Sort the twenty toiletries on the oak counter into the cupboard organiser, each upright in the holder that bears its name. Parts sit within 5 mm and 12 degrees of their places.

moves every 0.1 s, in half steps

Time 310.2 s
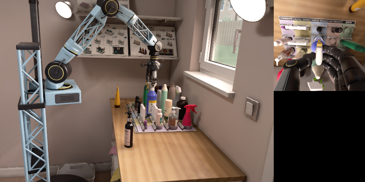C514 R529593667498600502485497599017t500479675i530515678m500519678r470516678e452463606

R500520500
R498516500
R498510498
hold
R500502500
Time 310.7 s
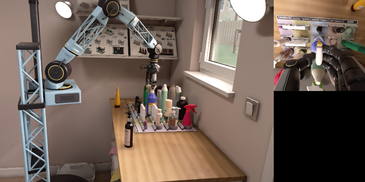C514 R529597667499600502485497599017t500479675i530515678m500519678r470516678e454464606

hold
Ri500488496r500488495
hold
R500504500t500514495i500491497m500491497r500491497
Rt500505498i500497499m500497499r500497499
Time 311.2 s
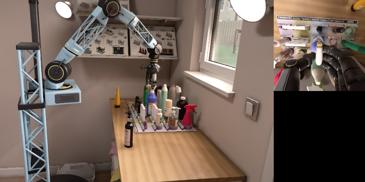C514 R529597667499600502485497599017t500479675i530515678m500519678r470515678e454464606

Rt500499500i500501500m500501500r500501500
R500502500
Ri500501500m500501500r500501500
Rt500499500i500501500m500501500r500501500
Rt500497500i500503500m500503500r500503500
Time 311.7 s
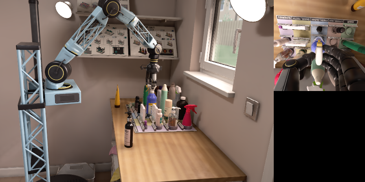C514 R529597667499600502485497599021t500476675i530517678m500520678r470517678e454464606

Rt500492500i500510500m500508500r500509500
Rt500487500i500513500m500510500r500513500
R500500500t500487500i500514500m500511500r500514500
Rt500493500
hold
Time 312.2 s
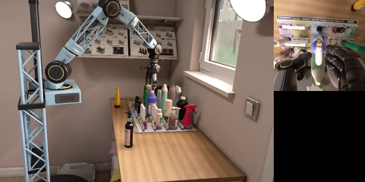C514 R529598667499600502485497599046t500463675i530532678m500532678r470532678e454464606

Rt500501501
hold
R500494500
R500476498
R499452492
R495432481
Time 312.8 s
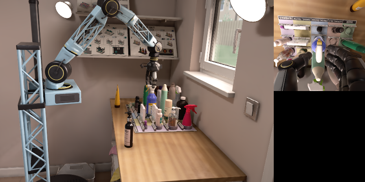C514 R529593667499600502485497599046t500464676i530534678m500534678r470534678e452462606

R490420465
R482426440
R476440421
R472462407
R469478400
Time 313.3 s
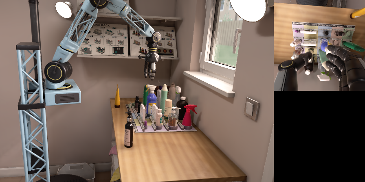C514 R524576650499600503485497599046t500464676i530534678m500534678r470534678e436452597

R468490398
R468496396
R470502396498502500500
R470504396498504500500
R470506398
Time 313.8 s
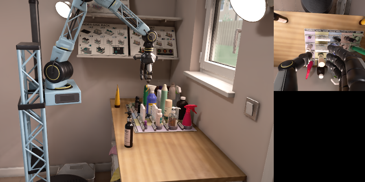C514 R516575622500600503486497599046t500464676i530534678m500534678r470534678e422446590

R470508396498504502500
R470510396496504501500
R470512398496504501500
R469516400498504500500
R469518400498504500500
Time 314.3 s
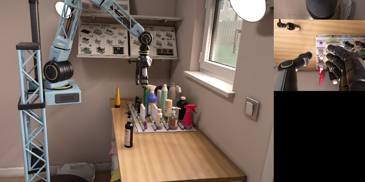C514 R508578594499600502489498599046t500464676i530534678m500534678r470534678e413443585

R466520398498504500500
R465522401498504500500
R465528403498504500500e491502473
R465532404498504500500
R465536405
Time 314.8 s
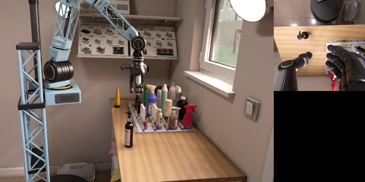C514 R498585567500600501493499600046t500464676i530534678m500534678r470534678e410443579

R464540409
R467546414
R471550424
R479546449
R489534473
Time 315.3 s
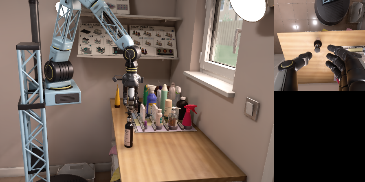C514 R490597546499600502493498600046t500464676i530534678m500534678r470534678e413445570

R497520492
hold
R500502500498500500500
R500500500
hold
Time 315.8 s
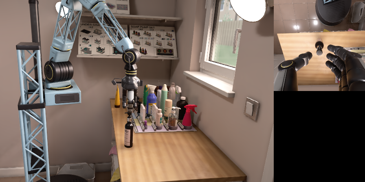C514 R490600545499600501493499600046t500464676i530534678m500534678r470534678e415446569

hold
R500524500t500503500i500498500m500498500r500498500
R502548500500502500500t500502500i500499500m500499500r500499500
R502566498t500506498i500497499m500497499r500497499
R502566498t500502500i500499500m500499500r500499500
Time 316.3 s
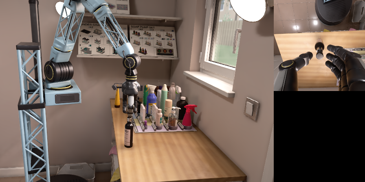C514 R490609545499600501494499600043t500467676i530533678m500533678r470533678e421449565

R500554500t500502499
R500536502t500506499i500497500m500497500r500497500
R500516500t500500501i500498500m500498500r500498500
R500504500t500503500
Rt500497500
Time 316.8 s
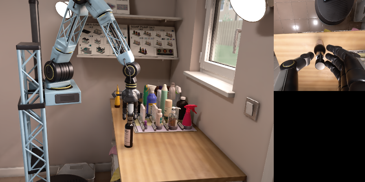C514 R490617545499600500494500600037t500470676i530530678m500530678r470530678e427453561

Rt500498500
Rt500501500i500499500m500499500r500499500
Rt500504500i500496500m500496500r500495500
hold
Rt500504500i500496500m500496500r500495500
Rt500504500i500496500m500496500r500495500
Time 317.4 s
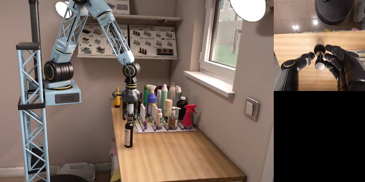C514 R490617545499600500494500600030t500473675i530526678m500526678r470525678e427453561

Rt500504500i500496500m500496500r500496500
Rt500504500i500496500m500496500r500495500
Rt500504500i500496500m500496500r500495500
Rt500504500i500496500m500501500
Rt500499500i500496500m500501500r500495500
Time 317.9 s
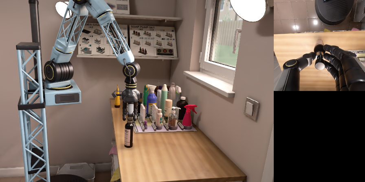C514 R490617545499600500494500600023t500478676i530520678m500524678r470518678e427453561

Ri500496500r500495500
Ri500496500
Ri500496500r500495500
Ri500496500r500495500
Ri500496500r500495500
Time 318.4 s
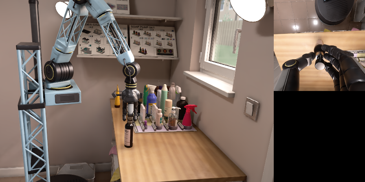C514 R490617545499600500494500600025t500476676i530515678m500524678r470511678e427453561

Ri500496500r500495500
Ri500496500r500496500
Ri500496500
Ri500495500
Rt500503499i500499499m500498499r500499499
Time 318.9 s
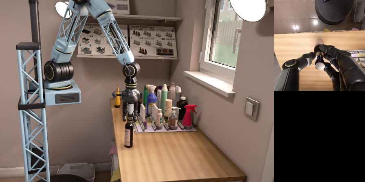C514 R490617545499600500494500600025t500476676i530509678m500524678r470507678e427453561

Rt500510497i500497498m500494498r500495498
Rt500502500i500498500m500497500r500499500
Rt500502500i500499500m500498500
Rt500507497i500497499m500494498r500497499
Rt500515494i500493497m500490497r500493497
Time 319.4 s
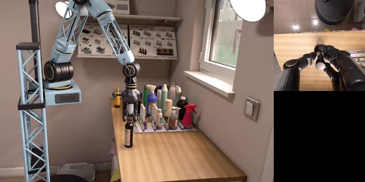C514 R490617545499600500494500600021t500479675i530506676m500524678r470504677e427453561

Rt500516493r500493496
R498494502t500515494i500494498m500488496r500494497
R499470506t500513495m500485496
R500444514t500511496m500483495r500498500
R499432543m500482494
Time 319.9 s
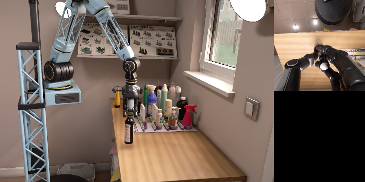C514 R490609548500600500494500600019t500484673i530499674m500527679r470497674e423450564

R500432573i500499500m500481494r500499500
R502438593500494500500
R502446597500488500500
R503454599502484502500
R503458603502482502500
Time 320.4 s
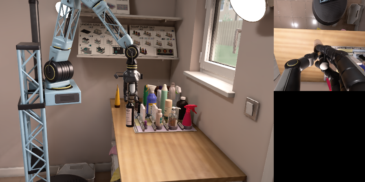C514 R491595573500600500485500599019t500484674i530498674m500526679r470496674e411443579

R504462603502480502500
R504462605502480502500
R506464605502480500500
R506466605502478500500
R504468607502476502500
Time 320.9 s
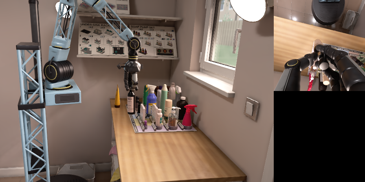C514 R492585601499600500466500594019t500484674i530498674m500526679r470496674e405441589

R506468606502476502500
R506470605502476502500
R506470606504476501500
R508472606504476501500
R510472606502476502500
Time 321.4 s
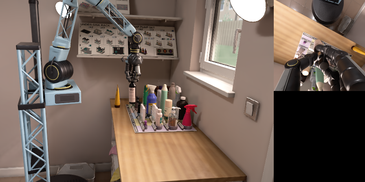C514 R493577630498600501445498584019t500484674i530498674m500526679r470496674e407441593

R512476607502474500500i500499500m500480493r500499500e535508504
R514480607502474500500
R520484604502476502500
R524490605502476502500
R532498606502476502500
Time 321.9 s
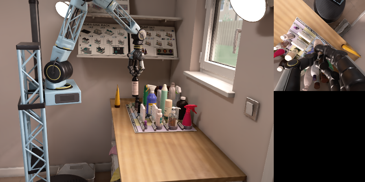C514 R499573659497600501427497569019t500484674i530497674m500526679r470495674e420445596

R540504603502476500500
R549514597502476500500
R554524590502478500500
R561536581502478500500
R565546574502480500500
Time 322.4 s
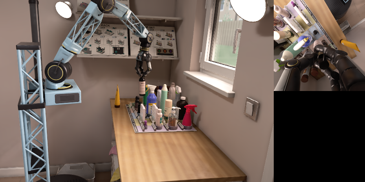C514 R513580683495600501414495551019t500484674i530497674m500526679r470495674e445457604

R564558568502482500500
R559568561502482498500
R545580547502482498500
R532586533502486498500
R519570517502490498500t500510497m500479493
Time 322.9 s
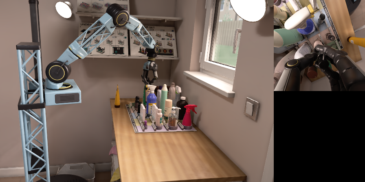C514 R526600697494600500408495538019t500483674i530497674m500526679r470495674e466475615

R507546505
R500520498
R499506496502500500500
R500502498t500513495i500499500r500499500
R500500498
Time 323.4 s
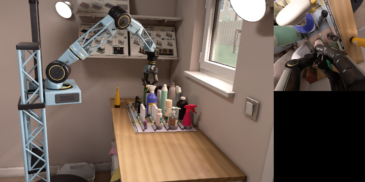C514 R526605697495600501407494536019t500483675i530497674m500525679r470495674e469479616

hold
hold
R506506499
R510514498500500502500
R506520499501500504500
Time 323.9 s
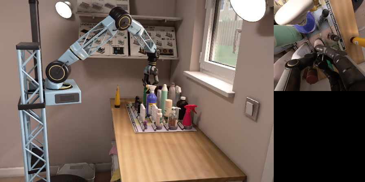C514 R527607697494600501407494536019t500483675i530496674m500525679r470494674e470480616

R502520500
R500522500
R500526500
R500526500
R500520500
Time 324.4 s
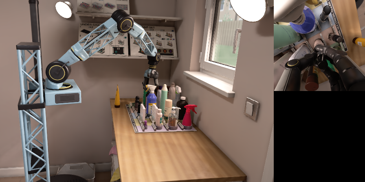C514 R527614697493600502407493537019t500483675i530496674m500525679r470494674e473484617

R498510500
R498506500
Rt500512496i500499500m500479492r500499500
hold
hold
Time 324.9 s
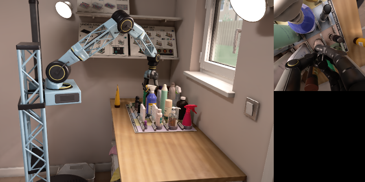C514 R527615697493600502407493537019t500483675i530496674m500525679r470494674e473484617

hold
Rt500506498m500489497
Rt500500499m500499500
Rt500499500i500501500m500501500r500501500
Ri500502500r500502500
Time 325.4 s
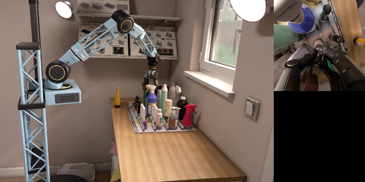C514 R527615697493600502407493537023t500481675i530496674m500527679r470494674e473484617

Rt500499500m500500499
Rt500499500i500502500m500500499r500502500
Rt500495500i500506501m500504500r500506501
Rt500489500i500516503m500508500r500516503
Rt500487500i500516502m500510499r500519502
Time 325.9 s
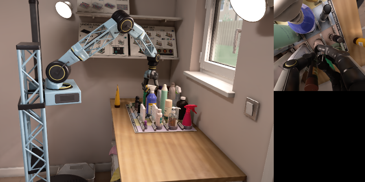C514 R527615697493600502407493537034t500475675i530506676m500532679r470504675e473484617

Rt500487500i500520502m500510499r500523502
Rt500488500i500522502m500510499r500525502
Rt500492500i500520502m500506500r500520502
Rt500496500m500502500
Rt500500501m500499500
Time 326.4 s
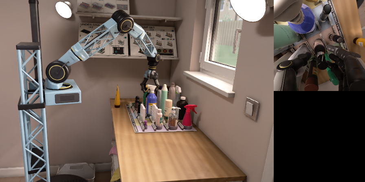C514 R527615697493600502407493537057t500462676i530532678m500542678r470532678e473484617

Rt500502500m500498500
R500498500m500497500
R500486500m500497500
R500468500m500497500
R498450500m500497500
R498442498m500497500
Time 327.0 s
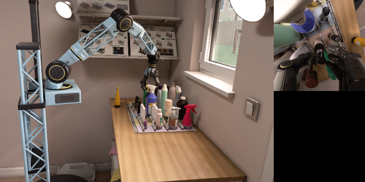C514 R527609697493600502407493536052t500463676i530533678m500538678r470533678e471481616

R490436500502498500500m500497500
R478428502502496500500m500497500
R457426507502492498500m500497500
R435434511504486497500
R415450515506482497500
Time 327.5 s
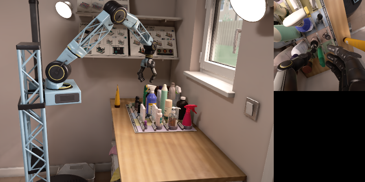C514 R518591699495600504405494530048t500463676i530533678m500534678r470533678e460470612

R405468514508480497500
R400482519508478497500
R398492522510478496500
R398502522510478496500
R398508520510476496500
